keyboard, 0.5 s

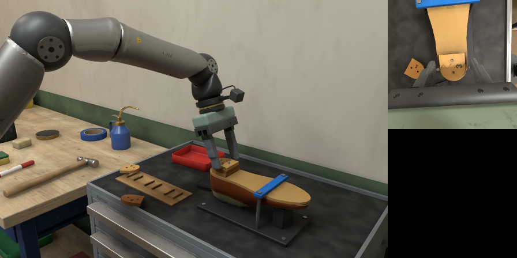R 76 334 781, 26 94 -23, -65 0 -76, 65. Base. Camera 455, 0 31 95, 100 0 0

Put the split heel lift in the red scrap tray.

> a1 r5 x32
